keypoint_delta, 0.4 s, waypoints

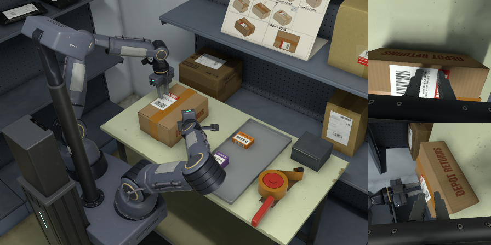R -44 1045 1220, -12 42 90, 6 91 -42, 16. L -149 1100 1456, 0 100 -1, 64 1 77, 28. Base. Camera 1218, -3 66 75, 100 5 0

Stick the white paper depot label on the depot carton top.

R499499500501501499501501499 L477496472500500499500500499 B500500500
